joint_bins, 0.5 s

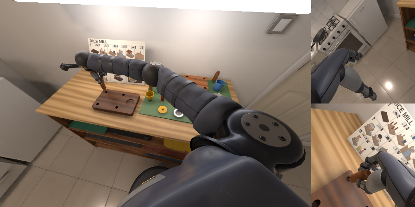R joints 82 4 -78 48 44 -76 64, 738 -40 127, -1 0 -100, 96 -29 -1, 19, tips 15 29 124, 24 63 125, 7 64 125, -10 43 56, -22 42 51. L joints 63 130 -66 136 76 -52 49, 300 501 200, 0 0 -100, -88 -48 0, 96, tips 15 12 123, 21 -106 124, 4 -106 125, -13 -107 122, -28 -104 102. Torso joints 711. Base. Head -34 52. Camera 113 -41 556, 52 -35 -78, -56 -83 0

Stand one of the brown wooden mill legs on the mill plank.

125 123 128 119 127 134 124 11 128 128 128 128 128 128 128 128 128 128 128 128 128 128 128 128 128 128 127 128 128 128 255 128 128 128 128 128 128 128 128 128 128 128 128 128 128 128 128 128 128 128 128 128
